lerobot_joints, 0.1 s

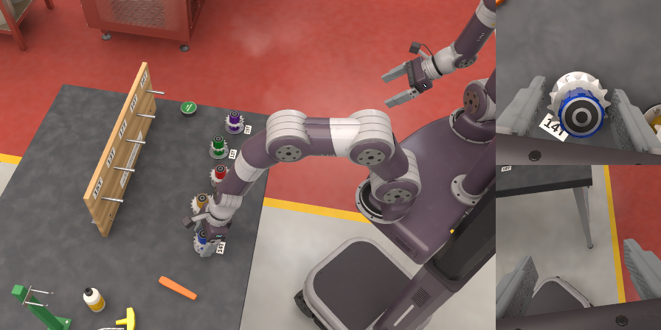R joints 26 -9 40 141 99 44 12, 312 -143 215, 49 52 -70, 72 -69 -2, 94. L joints 48 34 46 80 97 -7 99, 340 539 33, 13 32 -94, 91 -41 -2, 70. Torso joints 788. Base. Camera -171 842 1252, 43 -38 -82, -64 -77 3
{"right_j1.pos": 26.4, "right_j2.pos": -8.7, "right_j3.pos": 40.0, "right_j4.pos": 141.0, "right_j5.pos": 98.9, "right_j6.pos": 43.7, "right_j7.pos": 12.2, "right_grip.pos": 100, "left_j1.pos": 47.9, "left_j2.pos": 33.8, "left_j3.pos": 46.1, "left_j4.pos": 80.3, "left_j5.pos": 97.2, "left_j6.pos": -6.9, "left_j7.pos": 99.5, "left_grip.pos": 74, "t1.pos": 787.8, "forward.pos": 0.0, "left.pos": 0.0, "turn_left.pos": 0.0}

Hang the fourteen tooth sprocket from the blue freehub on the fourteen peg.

{"right_j1.pos": 26.5, "right_j2.pos": -8.7, "right_j3.pos": 40.0, "right_j4.pos": 140.9, "right_j5.pos": 98.9, "right_j6.pos": 43.7, "right_j7.pos": 12.1, "right_grip.pos": 100, "left_j1.pos": 47.9, "left_j2.pos": 34.3, "left_j3.pos": 46.1, "left_j4.pos": 80.0, "left_j5.pos": 97.3, "left_j6.pos": -7.0, "left_j7.pos": 99.4, "left_grip.pos": 74, "t1.pos": 787.8, "forward.pos": 0.0, "left.pos": -0.1, "turn_left.pos": 0.0}
